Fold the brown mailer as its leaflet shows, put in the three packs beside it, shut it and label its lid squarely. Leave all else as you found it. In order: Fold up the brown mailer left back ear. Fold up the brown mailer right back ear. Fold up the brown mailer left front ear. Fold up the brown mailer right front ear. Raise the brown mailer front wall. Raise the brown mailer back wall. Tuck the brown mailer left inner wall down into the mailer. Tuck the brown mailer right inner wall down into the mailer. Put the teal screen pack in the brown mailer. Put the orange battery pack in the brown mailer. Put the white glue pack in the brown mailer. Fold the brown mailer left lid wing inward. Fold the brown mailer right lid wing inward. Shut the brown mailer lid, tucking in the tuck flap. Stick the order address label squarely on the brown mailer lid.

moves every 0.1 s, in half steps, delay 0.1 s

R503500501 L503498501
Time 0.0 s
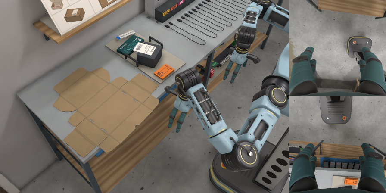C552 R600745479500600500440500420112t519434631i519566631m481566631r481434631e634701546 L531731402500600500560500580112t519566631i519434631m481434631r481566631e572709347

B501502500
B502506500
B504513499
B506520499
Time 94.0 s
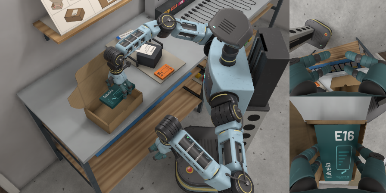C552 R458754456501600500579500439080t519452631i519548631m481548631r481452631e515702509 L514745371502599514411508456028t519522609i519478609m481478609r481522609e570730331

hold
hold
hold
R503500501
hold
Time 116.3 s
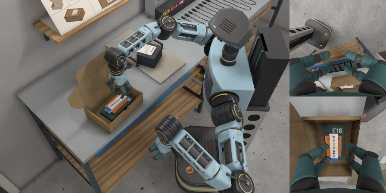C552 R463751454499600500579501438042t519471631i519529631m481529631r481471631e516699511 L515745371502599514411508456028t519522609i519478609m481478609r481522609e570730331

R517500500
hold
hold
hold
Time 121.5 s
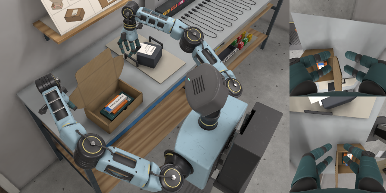C552 R470733504490598486579499438027t519478631i519522631m481522631r481478631e544700483 L403739420498597523420484558028t519522609i519478609m481478609r481522609e450700347

R501500497501500502500
L502500499501500502500
hold
hold
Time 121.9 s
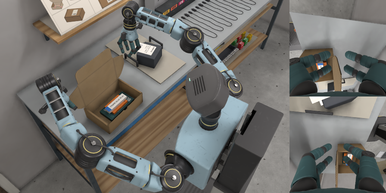C552 R470734504489598486579500438027t519478631i519522631m481522631r481478631e544700483 L403739420497597524421483558028t519522609i519478609m481478609r481522609e450700346

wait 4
R503500497
hold
hold
hold
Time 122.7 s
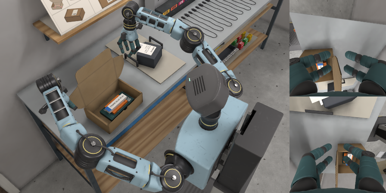C552 R470734503489598486579500438027t519478631i519522631m481522631r481478631e544700483 L403739420497597524421483558028t519522609i519478609m481478609r481522609e450700346

R478504466t500505500i500496500m500495500r500504500 L527506530t500495500i500505500m500505500r500495500
R455510436 L551512557
R446514425t500505500i500496500m500495500r500504500 L559512567t500495500i500505500m500505500r500495500
R457510440t500505500i500496500m500495500r500504500 L548510554t500495500i500505500m500505500r500495500
R474506461500500500500t500505500i500496500m500495500r500504500 L530504533t500495500i500505500m500505500r500495500
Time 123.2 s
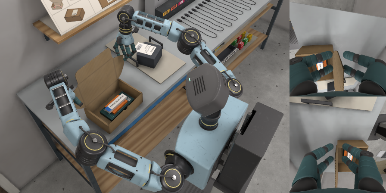C552 R463735495489598486579500438018t519484631i519518631m481517631r481482631e539700479 L410741429497597524421483558018t519517609i519483609m481483609r481517609e452700351

R488502477t500505500i500496500m500495500r500504500 L518502519t500495500i500505500m500505500r500495500
R499502487500504500500t500505500i500496500m500495500r500504500 L511500506502496499500t500495500i500505500m500505500r500495500
R505500491501508502500t500505500i500496500m500495500r500504500 L511500500502492499500t500495500i500505500m500505500r500495500
R512500491504518505500t500505500i500496500m500495500r500504500e529488519 L512500493503482501500t500495500i500505500m500505500r500495500
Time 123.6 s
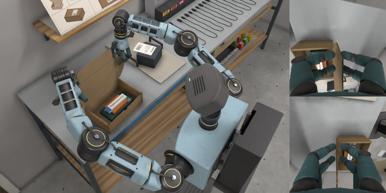C552 R460736491489598486578500437007t519490631i519513631m481511631r481486631e538700479 L413741432497597524420483557005t519511609i519489609m481489609r481511609e452700352

R518498486506528509500t500505500i500496500m500495500r500504500 L517500489503472501500t500495500i500505500m500505500r500495500e500484474
R526500479504542511500t500499500i500496501m500500499r500504501 L524500484505460502500t500501500i500505500m500501500r500497500
R530502473503554514500t500499499i500496500m500500499r500504500 L531502481508448499500t500498498i500502498m500503498r500497498
R532504468502564516500i500495500r500505500 L535504480512440497500t500496496i500504495m500506495r500495495
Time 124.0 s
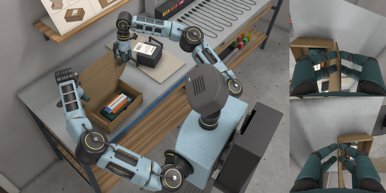C552 R462736488483598492565505424002t519491632i519509631m481510632r481491631e549697484 L416742431491596525411481542000t519509610i519493610m481491610r481508610e452696346

R531508464499568518500t500505498i500497498m500495498r500503498 L539506480514434492500t500493495i500506494m500509493r500493494
R531510460493572520500t500510497i500492496m500489496r500508496 L543508483519430488500
R529512458487574522500t500514495i500488493m500483493r500512493 L544510487523428482500i500505496m500508494
R519510462480574519500t500513495i500486493m500483492r500513493 L539508495524430473500
